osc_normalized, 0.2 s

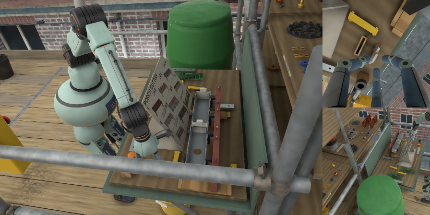R 407 -399 108, 13 1 -99, -2 -100 -1, 32, tips 0 -24 147, 21 12 147, -20 12 147. Base. Camera 622 -947 879, -21 73 -65, 98 18 -11

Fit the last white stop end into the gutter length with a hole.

[-0.008, -0.001, -0.010, 0.000, 0.000, 0.000, 0.55, 0.000, 0.000, 0.000, 0.000, 0.000, 0.000, 0.000, 0.000, 0.000, 0.000, 0.000, 0.000]
